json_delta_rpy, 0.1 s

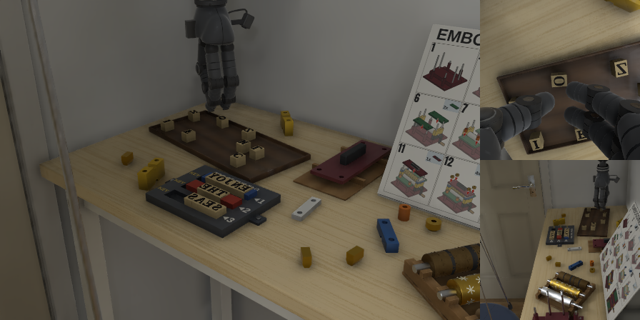R 815 -8 67, -2 -1 -100, -76 -65 2, 11, tips 0 -18 176, 15 16 178, -15 16 178. Base. Camera -155 -378 423, 86 28 -43, 31 -95 -2

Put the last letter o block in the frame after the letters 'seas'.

{"arm": {"position": {"x": 1.6, "y": -1.5, "z": -4.0}}}
